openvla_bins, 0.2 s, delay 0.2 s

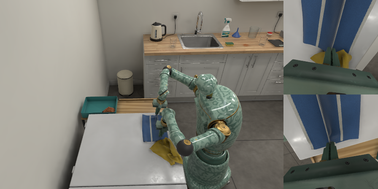R 125 149 1644, -19 78 59, -98 -12 -16, 2. L 138 294 1458, -20 78 59, 98 12 16, 2. Base. Camera 1238, -1 -79 -61

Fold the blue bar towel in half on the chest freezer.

128 128 128 128 128 128 3 128 128 128 128 128 128 4 126 128 128
